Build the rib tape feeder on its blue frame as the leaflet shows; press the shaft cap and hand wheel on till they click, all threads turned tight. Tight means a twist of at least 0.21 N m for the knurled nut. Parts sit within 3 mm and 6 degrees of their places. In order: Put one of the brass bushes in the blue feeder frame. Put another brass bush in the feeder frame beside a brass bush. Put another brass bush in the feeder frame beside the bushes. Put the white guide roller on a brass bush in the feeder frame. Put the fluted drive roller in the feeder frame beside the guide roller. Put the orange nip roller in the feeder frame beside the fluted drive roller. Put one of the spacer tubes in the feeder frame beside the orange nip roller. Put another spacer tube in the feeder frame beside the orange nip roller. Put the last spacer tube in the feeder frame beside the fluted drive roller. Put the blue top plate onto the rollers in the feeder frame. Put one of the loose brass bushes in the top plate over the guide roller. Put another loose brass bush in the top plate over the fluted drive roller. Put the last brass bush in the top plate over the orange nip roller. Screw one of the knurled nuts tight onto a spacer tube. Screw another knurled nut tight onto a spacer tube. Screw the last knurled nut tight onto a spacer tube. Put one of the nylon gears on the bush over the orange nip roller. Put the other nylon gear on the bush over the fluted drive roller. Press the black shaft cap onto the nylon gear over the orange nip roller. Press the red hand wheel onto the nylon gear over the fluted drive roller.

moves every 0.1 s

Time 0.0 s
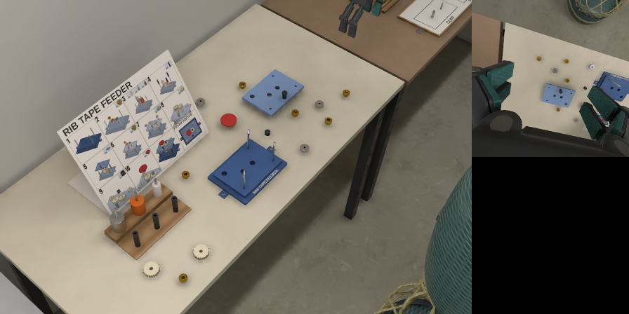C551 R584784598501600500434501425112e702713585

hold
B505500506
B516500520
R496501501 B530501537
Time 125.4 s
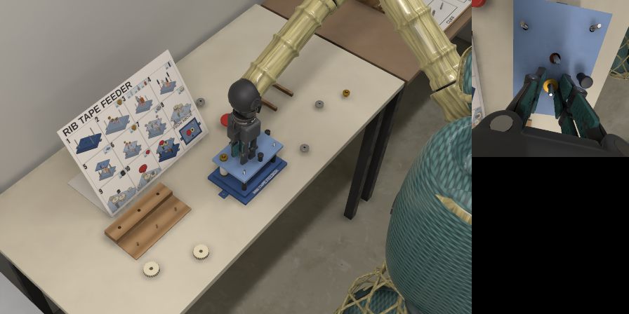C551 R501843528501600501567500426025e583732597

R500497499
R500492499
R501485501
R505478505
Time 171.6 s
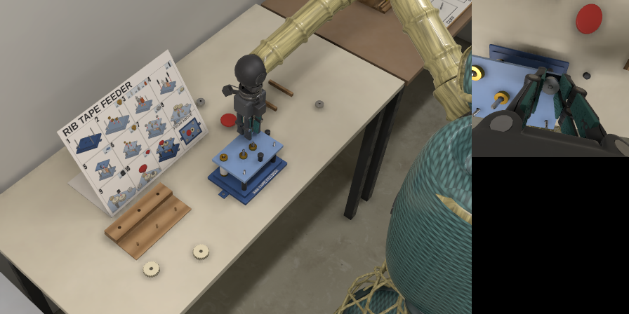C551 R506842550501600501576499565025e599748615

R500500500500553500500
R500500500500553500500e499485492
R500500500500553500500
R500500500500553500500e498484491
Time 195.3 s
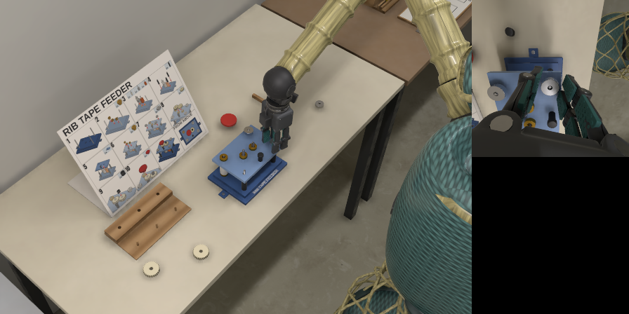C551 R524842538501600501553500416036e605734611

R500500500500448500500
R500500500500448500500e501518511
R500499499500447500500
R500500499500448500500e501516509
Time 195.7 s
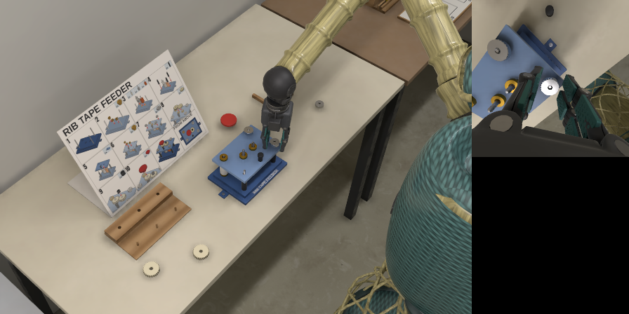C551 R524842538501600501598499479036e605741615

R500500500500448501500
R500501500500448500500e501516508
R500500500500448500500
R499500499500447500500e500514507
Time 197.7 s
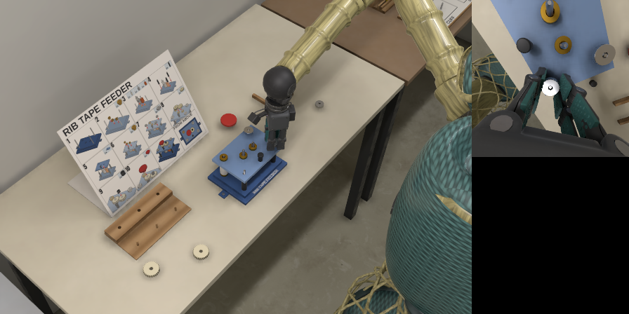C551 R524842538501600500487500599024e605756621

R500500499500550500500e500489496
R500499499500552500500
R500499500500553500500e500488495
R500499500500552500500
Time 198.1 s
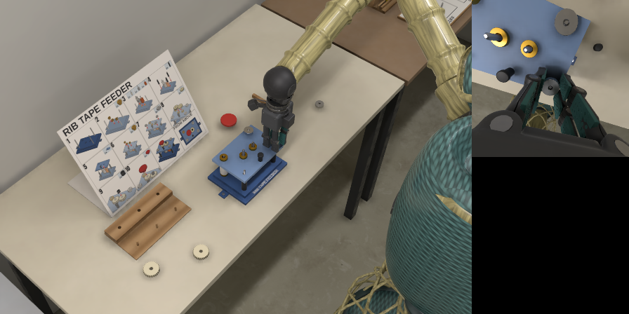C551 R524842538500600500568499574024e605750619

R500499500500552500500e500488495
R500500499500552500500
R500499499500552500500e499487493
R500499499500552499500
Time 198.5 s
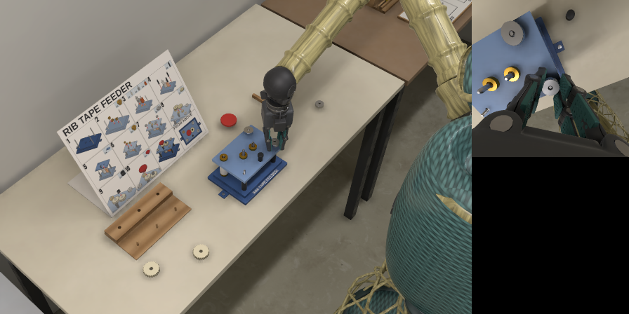C551 R524842538500600501600499504024e605745617

R500499499500552500500e500487493
R500499499500552500500
R500499499500552499500e499485492
R500499499500551499500
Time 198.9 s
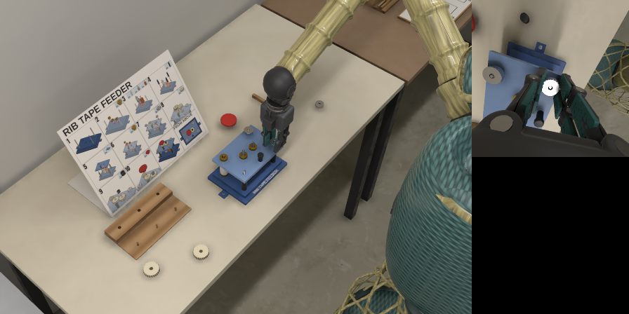C551 R524842538501600501573500432024e605738613

R500499499500551500500e499484490
R500499499500552500500
R500499499499553500500e499482488
R500499499500553500500e499482488
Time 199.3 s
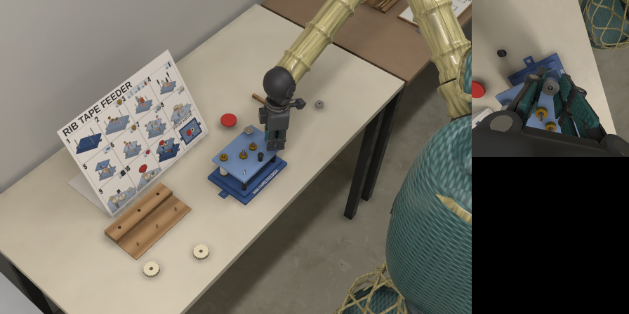C551 R524842538501600501513501401024e604730608

R500499499500553500500
R500499499499554500500e499479483
R500499499500554500500e498479482
R500499499500555500500
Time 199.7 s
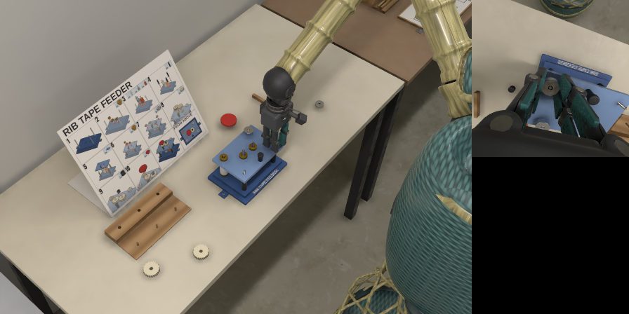C551 R524842538501600501429501430024e604721601

R500499499499554500500e497476478
R500499498500554500500e496476476
R500499498500555500500
R500500498500555500500e495474468
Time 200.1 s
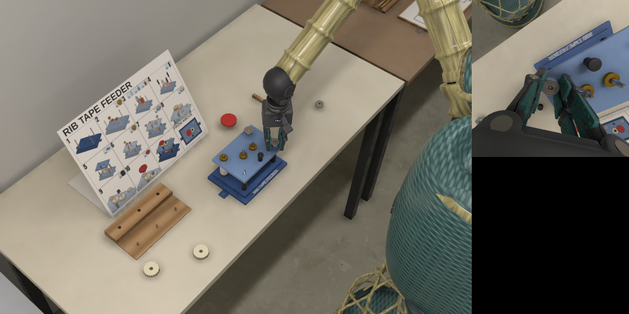C551 R524842538501600500400501505024e602710589

R500500498500547500500
R500499499500527500500
hold
R500499499500501500500
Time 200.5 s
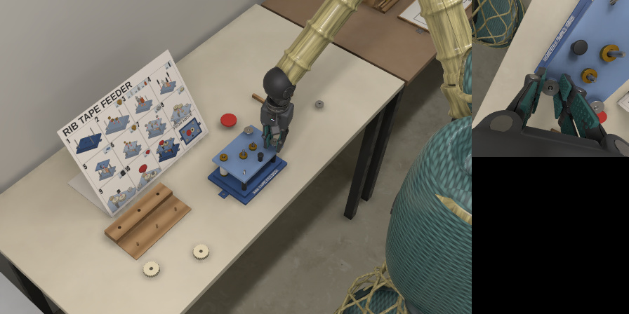C551 R524842538501600500408500539024e601703581

hold
hold
R500499498500496500512
R500499498500491500500
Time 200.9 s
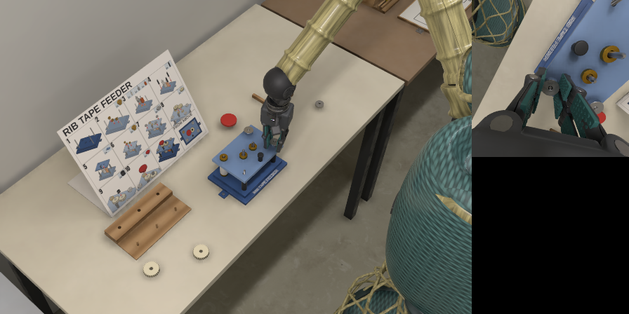C551 R524842538501600501407500536029e601703581

R500499498500484500500e502510514
R500500500500476500500
R500501501500464500500e504520525
R500501500500454500500
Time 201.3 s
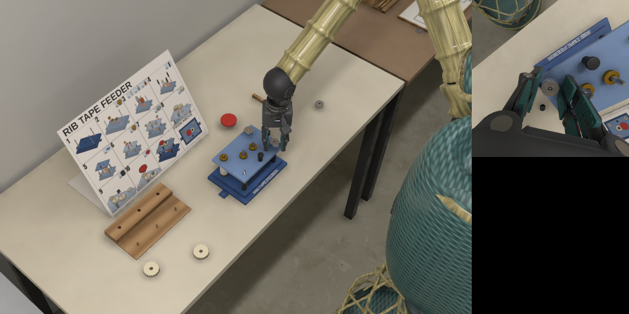C551 R524842538501600501400501501036e602709589

R500500500500449500500e504526528
R500500500500448500500e504527528
R500500500500448500500e503526525
R500500500500449500500
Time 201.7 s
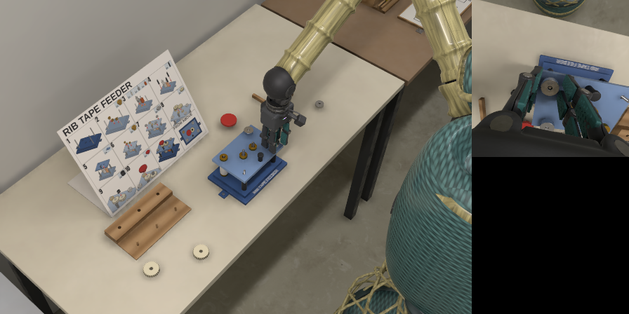C551 R524842538501600501435501424036e604720600

R500500499500448500500e502523518
R500500499500448500500
R500500500500448500500e501522516
R500500500500447500500
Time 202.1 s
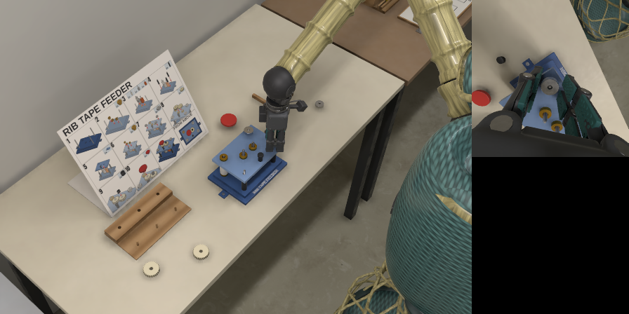C551 R524842538501600501499501400036e604729607

R500501500500447500500e501520513
R500500500500449500500e501520512
R500500500500449500500
R500500499500448500500e501516510
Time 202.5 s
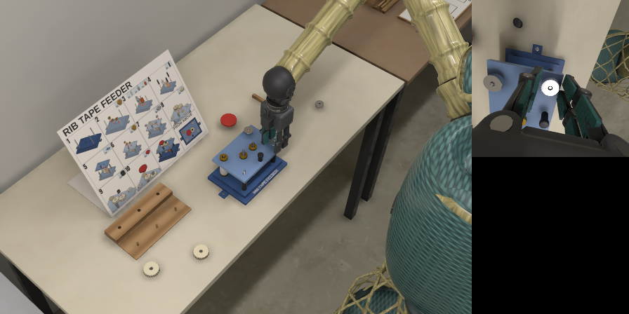C551 R524842538501600501577499436036e605737612

R500500499500447501500
R500500500500448501500e501516509
R500500500500448500500e501516509
R500500500500448500500e501516508
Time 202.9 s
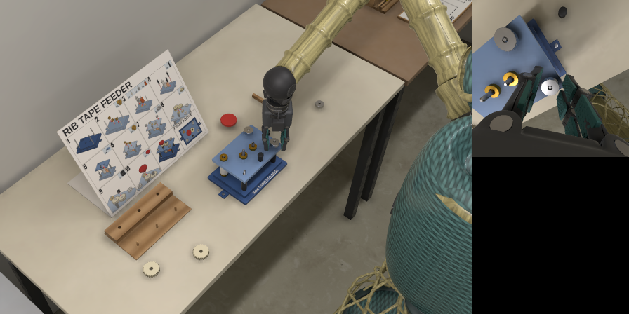C551 R524842538501600501599499511036e605744616

R500500499500448500500
R501500499500449500500e500513506
R500500499500448501500
R500500500500448501500e501514506
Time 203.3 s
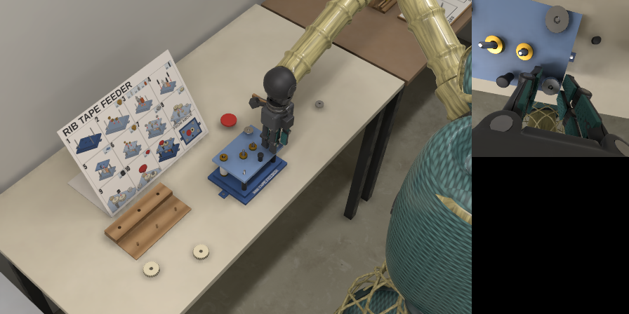C551 R524842538500600500563500578036e605750619

R500500500500447500500
R500500500500448500500e499513504
R500500500500448500500
R500500500500451500500e500511504
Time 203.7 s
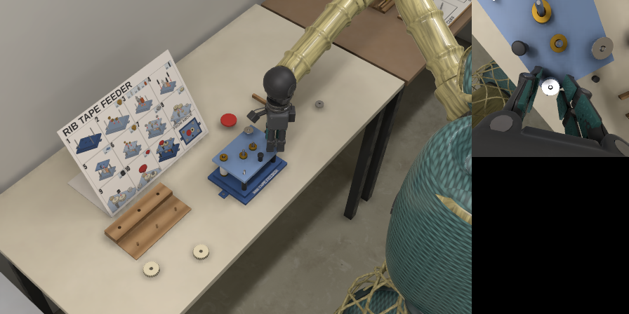C551 R524842538501600500488500599036e606755621

R500500500500470500500
hold
hold
hold
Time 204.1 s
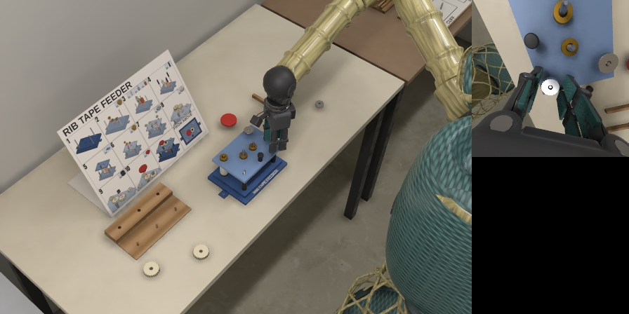C551 R524842538501600500471500596036e605757622

R500500499500500500478
hold
hold
hold
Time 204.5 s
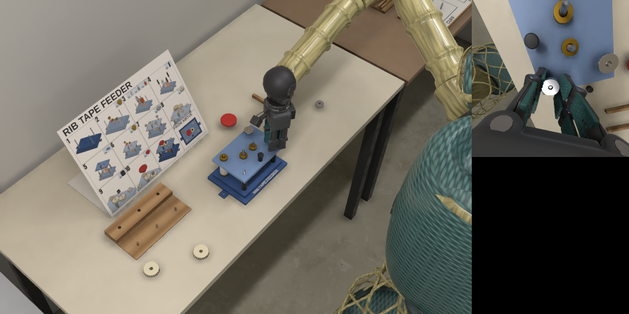C551 R524842538501600500471500596024e605757622

R500499499500512500500
R500500499500533500500e500494498
R500500499500547500500
R500500500500552500500e500490496
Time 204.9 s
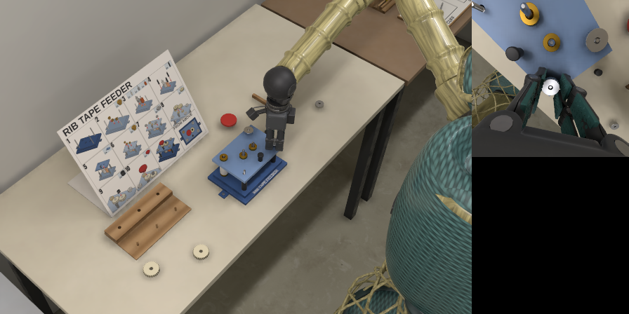C551 R524842538501600500513500599024e605754621

R500500500500552500500
R500499500500552500500e500489495
R500500500500552500500
R500500500500552500500e499488494
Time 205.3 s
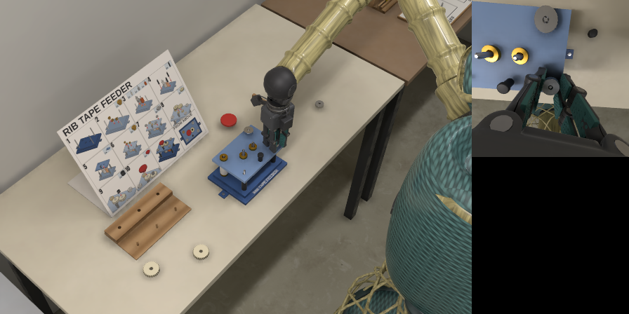C551 R524842538500600500585500553024e605749619

R500500500500552499500
R500499500500553499500e499487493
R500499500500552499500
R500499500500552499500e498486492
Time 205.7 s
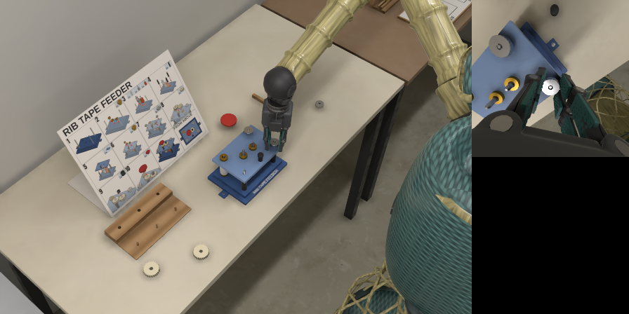C551 R524842538500600501597500476024e605743616

R500499500500553499500
R500499500500552499500e498485491
R501500500500552499500
R501499500500553499500e498484490
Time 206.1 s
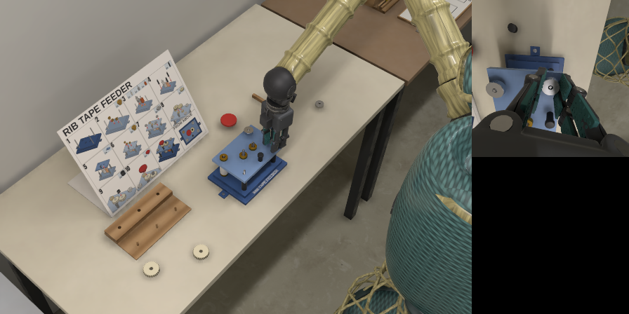C551 R524842538500600501559501419024e605736612

R501499499500552499500
R501499499499552499500e498483488
R501499499499552499500e499483488
R501499499499553499500e499481486
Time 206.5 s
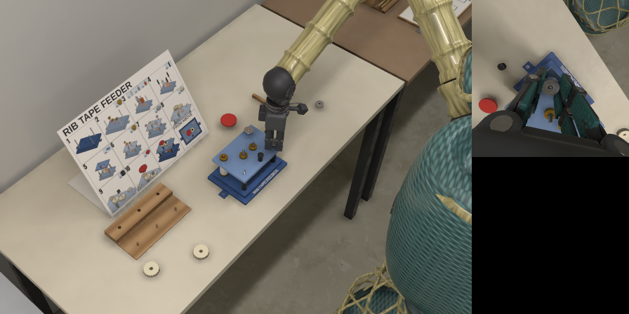C551 R524842538501600501475501403024e604728607

R501499499499554499500e498479483
R501499499500554500500e499478482
R501499498500555500500
R501499498500555500500e497475477
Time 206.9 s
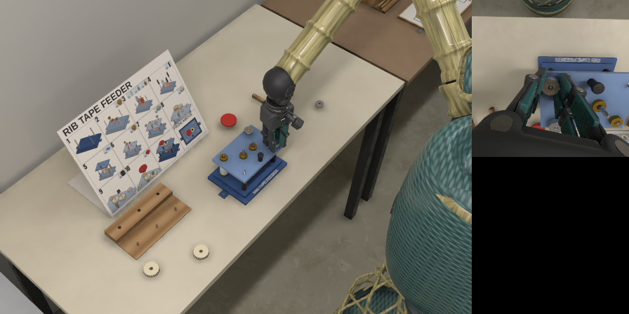C551 R524842538501600501417501444024e603718598

R500499498500554500500
R500499498500554500500e496474471
R500500498500555500500
R500499498500541500500e496480475
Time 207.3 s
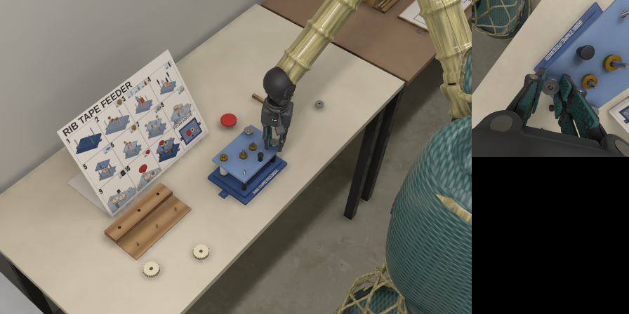C551 R524842538501600500405500531024e602707586

R500499498500518500500
hold
R500499498500500500500
hold
R500500499500500500500
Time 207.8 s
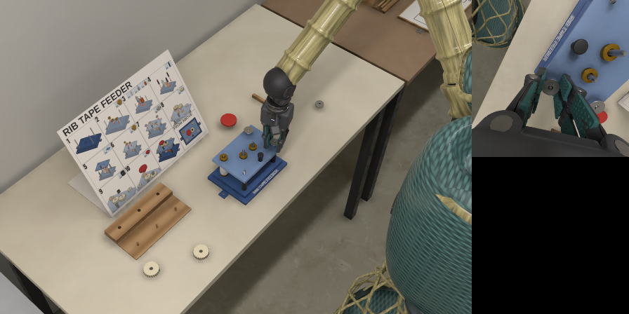C551 R524842538501600501408500540024e601705583

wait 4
R500500500500500500500
hold
hold
hold
R500500499500496500512
R500499498500491500500
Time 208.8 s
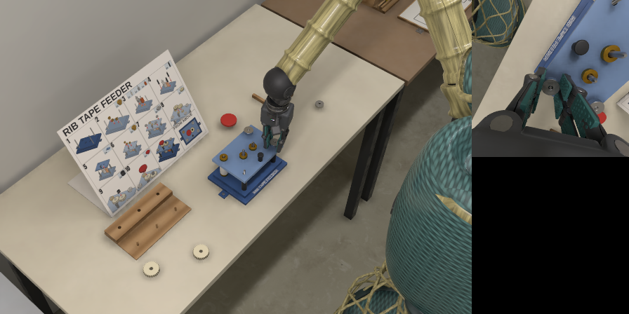C551 R524842538501600500407500536032e601705584

R499499498500484500500e501509511
R500500499500476500500
R500501500500464500500e503519522
R500500500500453500500e504524527
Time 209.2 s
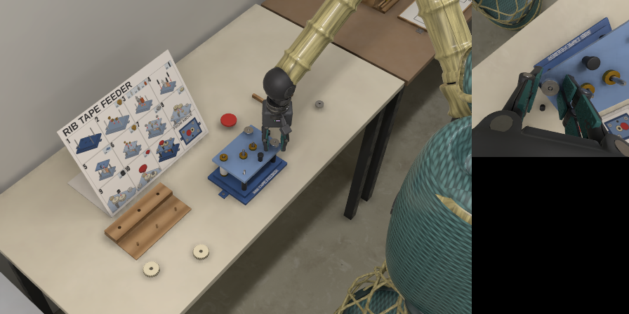C551 R524842538501600501400501501036e602711590

R500500500500449500500e503526527
R500500500500448500500e503525525
R500500499500448500500e503524522
R500500499500448500500e502524519
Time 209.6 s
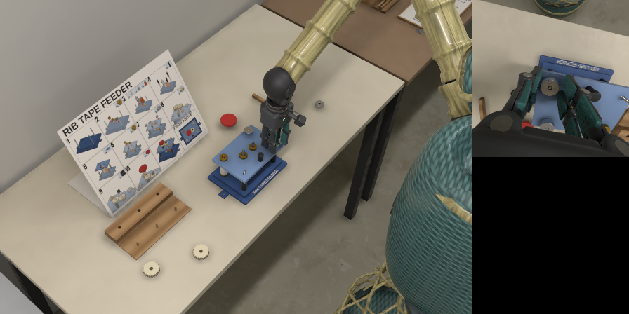C551 R524842538501600501429501430036e604722601

R500500500500448500500
R500500500500448500500e502521516
R500500500500448500500
R500501500500447500500e501521514
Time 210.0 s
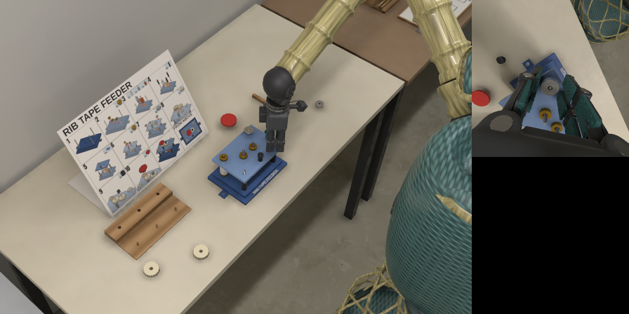C551 R524842538501600501510501400036e604731608

R500500499500447500500
R500500499500447500500e501519512
R500500499500448500500
R500501500500448500500e500517510
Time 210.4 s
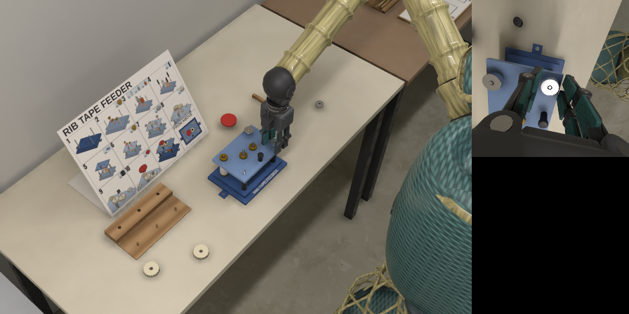C551 R524842538501600501578500437036e605738613

R500500500500447501500
R500500500500448500500e501516509
R500500500500448500500
R500500500500447500500e501515508
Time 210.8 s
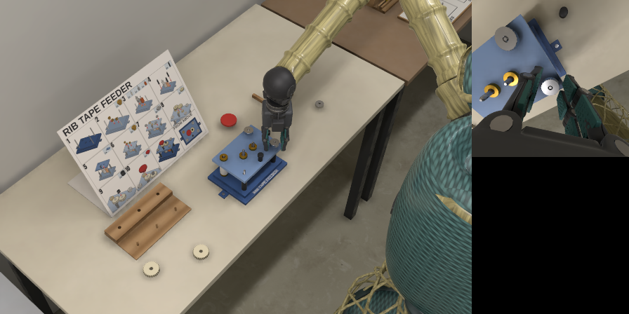C551 R524842538501600501599499512036e605745617

R500500499500447500500
R500500499500448500500e501514507
R500500500500448500500
R500500500500448500500e501513506
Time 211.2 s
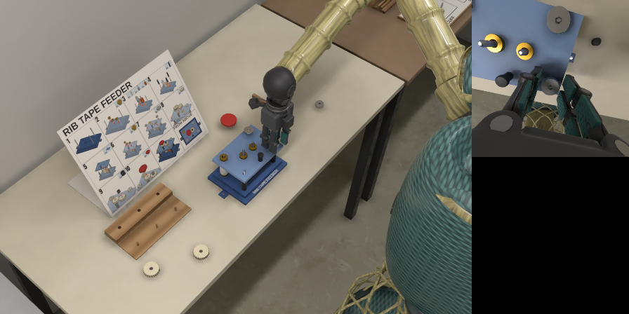C551 R524842538501600501560499580036e605751619

R500500500500448501500
R500500499500448500500e501513506
R500500499500449500500
R499500500500452500500e500510504
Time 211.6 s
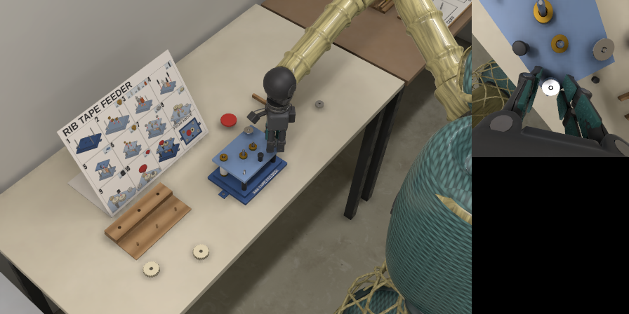C551 R524842538501600501487500599036e605756621

R500500500500469500500
hold
hold
hold
R500499500500500500478
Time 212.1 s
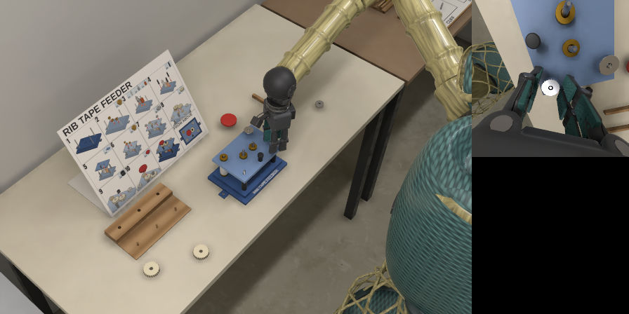C551 R524842538501600500469500595036e605758622

hold
hold
hold
hold
hold
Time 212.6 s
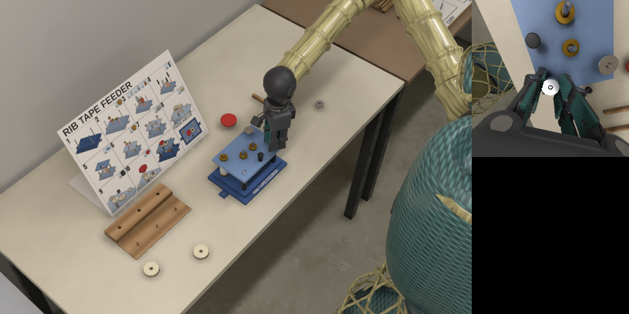C551 R524842538501600500469500595024e605758622

R500500499500510500500
R500500499500530500500e500495498
R500500499500545500500
R500500499500550500500e500490496
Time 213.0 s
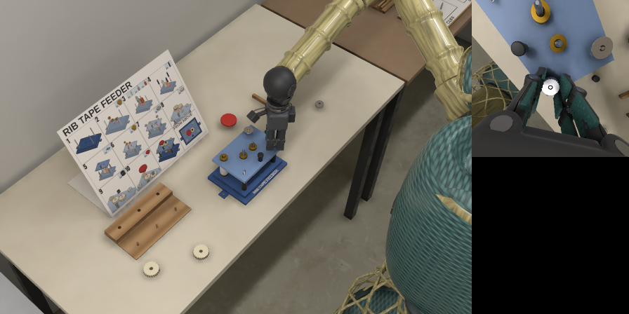C551 R524842538501600500508499600024e605755621

R500500500500551500500
R500500500500551500500e500490496
R500500500500551500500
R500500500500550500500e499489495
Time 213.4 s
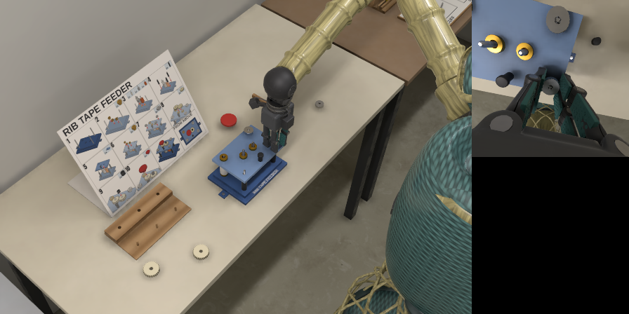C551 R524842538500600501576499565024e605750619

R500500500500550500500
R500500500500551500500e499488494
R500500500500551500500
R500500500500551500500e499488493
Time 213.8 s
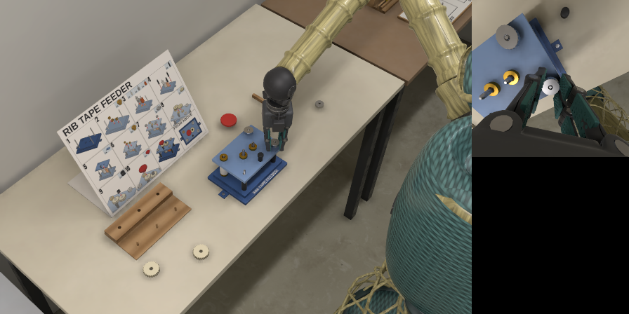C551 R524842538500600501600500504024e605744616

R500500500500551500500
R500500500500551500500e499486492
R500500500500551500500
R500500500500550500500e499485491
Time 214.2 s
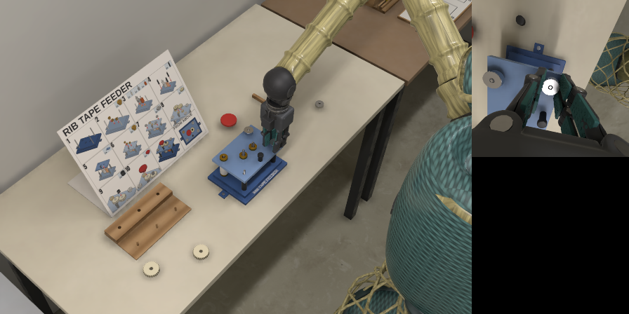C551 R524842538501600501574500433024e605738613

R501500500500551499500
R501500499500551499500e499484490
R501500499500551500500
R501500499500551500500e498482487
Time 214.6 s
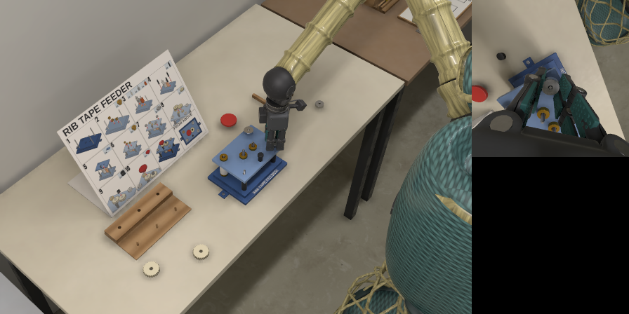C551 R524842538501600501506501400024e604731608

R501500499500551499500
R501500499500551499500e497480485
R501500499500551500500
R500500498500551500500e497478481
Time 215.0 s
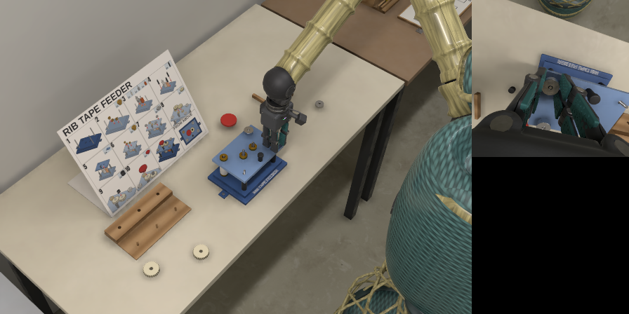C551 R524842538501600501428501431024e604722602

R500500498500551499500
R500500498500551499500e496477477
R500500498500551500500
R500500498500551500500e495475472
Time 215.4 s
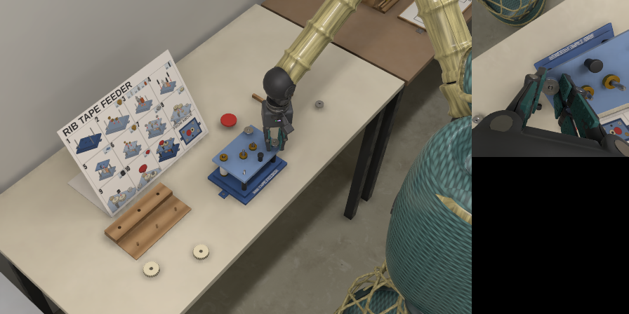C551 R524842538501600500400501492024e602712592

R500500498500541499500
R500500498500520499500
hold
R500500498500500500500
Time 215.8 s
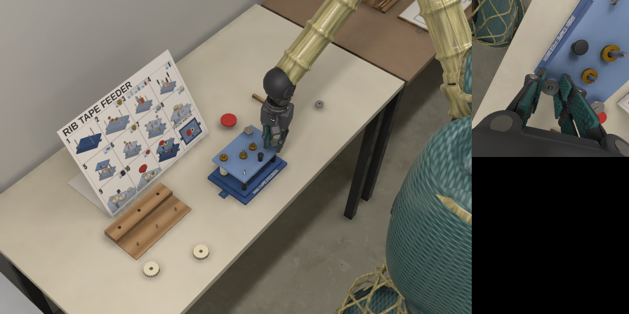C551 R524842538501600500408500538024e601706585

hold
hold
R500500499500500500500
hold
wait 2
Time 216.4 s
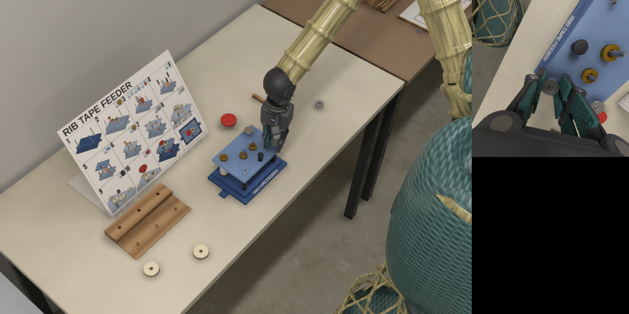C551 R524842538501600500408500539024e601706585

R500500499500496500512
R500500498500491500500
R500500498500484500500e501509510
R500500499500476500500
